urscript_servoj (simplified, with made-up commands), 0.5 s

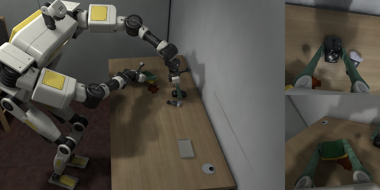R joints 93 -17 -99 61 -5 -23 -108, 575 383 71, 42 79 -44, 88 -47 0, 72. L joints 121 16 -119 48 -58 6 145, 791 310 21, 23 8 -97, 31 -95 0, 54. Torso joints 371. Camera 937 -1136 1204, -20 74 -64, 96 27 0
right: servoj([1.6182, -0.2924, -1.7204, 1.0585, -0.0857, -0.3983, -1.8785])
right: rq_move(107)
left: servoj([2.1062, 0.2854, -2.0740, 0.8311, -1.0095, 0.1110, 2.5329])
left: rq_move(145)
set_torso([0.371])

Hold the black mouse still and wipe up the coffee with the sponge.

right: servoj([1.5791, -0.3096, -1.7547, 0.9306, -0.0400, -0.2952, -1.9024])
right: rq_move(109)
left: servoj([2.1030, 0.2840, -2.0750, 0.8276, -1.0076, 0.1116, 2.5317])
left: rq_move(151)
